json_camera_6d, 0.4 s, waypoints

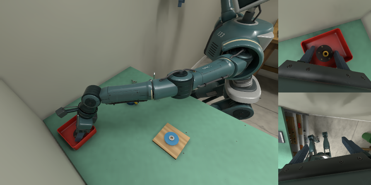R 271 -575 838, 3 71 70, 39 -66 65, 110. L -256 163 555, -47 72 51, -29 -67 68, 64. Base. Camera 521, -3 -71 -70
{"right": {"position": [0.271, -0.575, 0.838], "rotation": [-0.922, -0.248, 0.297, 0.386, -0.655, 0.649], "gripper": 0.110}, "left": {"position": [-0.256, 0.163, 0.555], "rotation": [-0.834, -0.178, -0.522, -0.285, -0.671, 0.684], "gripper": 0.064}, "base": [0.000, 0.000, 0.000]}

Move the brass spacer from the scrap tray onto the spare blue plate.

{"right": {"position": [0.271, -0.575, 0.838], "rotation": [-0.922, -0.248, 0.297, 0.386, -0.655, 0.650], "gripper": 0.110}, "left": {"position": [-0.257, 0.160, 0.552], "rotation": [-0.834, -0.177, -0.522, -0.285, -0.672, 0.684], "gripper": 0.024}, "base": [0.000, 0.000, 0.000]}
